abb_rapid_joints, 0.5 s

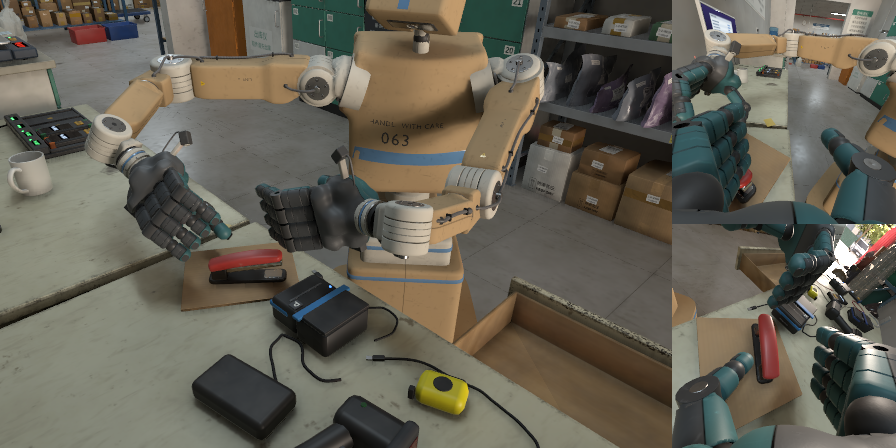R joints 5 92 91 150 -63 -23, 541 -408 238, 37 78 -51, 88 -10 47, 88, tips 0 -59 180, 43 55 183, 14 55 183, -14 55 183, -43 55 183. L joints 76 -9 49 89 -108 23, 490 -237 288, -68 -70 -19, -73 67 12, 109, tips 0 69 180, 43 -66 183, 14 -66 183, -14 -66 183, -43 -66 183. Torso joints 234. Camera 1321 -104 723, -86 -7 -51, -8 100 0
T_ROB_R: MoveAbsJ [5.1,92.3,91.3,149.9,-62.7,-23.5], vmax, fine, tool0;
T_ROB_R: g_MoveTo 88.4;
T_ROB_R: Set_thumb [0.0,-59.2,180.3];
T_ROB_R: Set_index [42.7,55.0,183.4];
T_ROB_R: Set_middle [14.2,55.0,183.4];
T_ROB_R: Set_ring [-14.2,55.0,183.4];
T_ROB_R: Set_little [-42.7,55.0,183.4];
T_ROB_L: MoveAbsJ [75.9,-8.9,48.8,89.2,-108.2,23.1], vmax, fine, tool0;
T_ROB_L: g_MoveTo 108.9;
T_ROB_L: Set_thumb [0.0,68.9,180.4];
T_ROB_L: Set_index [42.7,-65.8,183.3];
T_ROB_L: Set_middle [14.2,-65.8,183.3];
T_ROB_L: Set_ring [-14.2,-65.8,183.3];
T_ROB_L: Set_little [-42.7,-65.8,183.3];
Set_torso [234.3];

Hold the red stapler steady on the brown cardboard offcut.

T_ROB_R: MoveAbsJ [6.4,85.9,92.7,142.1,-60.9,-20.6], vmax, fine, tool0;
T_ROB_R: g_MoveTo 47.8;
T_ROB_R: Set_thumb [0.0,-38.7,180.4];
T_ROB_R: Set_index [42.7,32.7,183.5];
T_ROB_R: Set_middle [14.2,32.7,183.5];
T_ROB_R: Set_ring [-14.2,32.7,183.5];
T_ROB_R: Set_little [-42.7,32.7,183.5];
T_ROB_L: MoveAbsJ [77.1,-8.6,44.1,88.5,-107.9,19.3], vmax, fine, tool0;
T_ROB_L: g_MoveTo 109.6;
T_ROB_L: Set_thumb [0.0,69.7,180.3];
T_ROB_L: Set_index [42.7,-65.9,183.2];
T_ROB_L: Set_middle [14.2,-65.9,183.2];
T_ROB_L: Set_ring [-14.2,-65.9,183.2];
T_ROB_L: Set_little [-42.7,-65.9,183.2];
